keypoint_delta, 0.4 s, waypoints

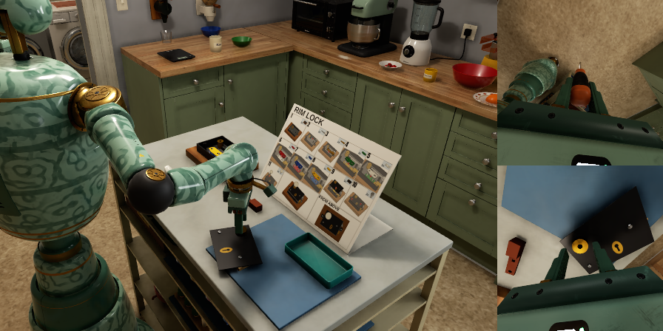R -18 739 913, 0 100 1, -17 1 -99, 46. L -895 523 1583, 0 100 0, 34 0 94, 28. Base. Camera 797, 0 52 86, 100 0 0

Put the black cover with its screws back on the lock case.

R501523500 L500500500490499473510499527 B500500500
